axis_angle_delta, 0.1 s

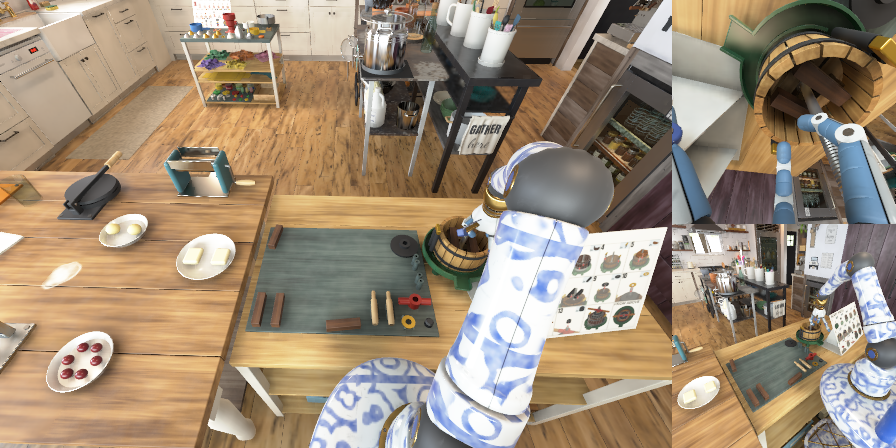R 557 -259 162, 19 -21 -96, 98 -6 20, 95, tips 0 -117 122, 23 13 146, -20 11 147. Base. Camera 19 153 796, 68 1 -74, 2 -100 0

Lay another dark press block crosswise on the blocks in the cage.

position: -0.1 0.1 0.2; rotation: 0.00 0.00 -1.00 1.5; gripper: 9.5; thumb: 0.0 -0.1 0.0; index: 0.0 0.0 0.0; middle: 0.0 0.0 0.0
